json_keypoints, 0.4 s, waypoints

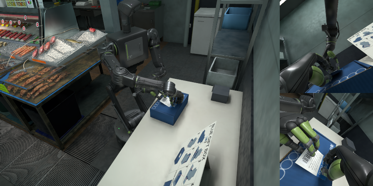R 528 -18 95, 0 0 -100, -24 97 0, 20, tips 15 29 124, 21 64 125, 4 65 125, -13 65 122, -27 67 109. L 451 -41 113, 83 26 -49, -44 -21 -87, 22, tips 15 -28 125, 24 -65 125, 6 -65 125, -10 -40 66, -22 -39 60. Base. Camera 1116 -714 870, -65 46 -60, 62 78 -7
{"right": {"points": [528.1, -18.1, 215.2, 532.4, -37.3, 95.2, 522.8, 1.6, 95.3], "thumb": [15.1, 29.1, 123.9], "index": [21.3, 63.7, 125.2], "middle": [3.8, 64.6, 124.7], "ring": [-12.7, 64.7, 121.9], "little": [-27.4, 67.1, 109.4]}, "left": {"points": [351.4, -72.6, 171.0, 442.1, -45.2, 94.5, 460.6, -36.6, 130.7], "thumb": [15.5, -28.4, 124.9], "index": [24.2, -65.1, 125.5], "middle": [6.1, -64.8, 125.2], "ring": [-9.7, -40.4, 66.0], "little": [-21.6, -39.4, 59.6]}, "base": [0.0, 0.0, 0.000]}

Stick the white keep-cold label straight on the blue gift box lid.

{"right": {"points": [528.5, -18.2, 208.2, 530.3, -29.5, 88.2, 524.8, -7.1, 88.2], "thumb": [16.3, 44.5, 119.6], "index": [20.4, 55.8, 123.0], "middle": [4.1, 60.9, 123.6], "ring": [-12.7, 64.9, 121.9], "little": [-27.4, 66.8, 109.3]}, "left": {"points": [327.5, -81.1, 171.8, 418.0, -54.1, 94.8, 436.9, -45.2, 131.9], "thumb": [15.3, -27.7, 123.8], "index": [24.2, -65.7, 125.5], "middle": [6.7, -65.0, 124.5], "ring": [-9.7, -39.9, 65.6], "little": [-21.4, -39.4, 59.7]}, "base": [0.1, 0.1, 0.000]}
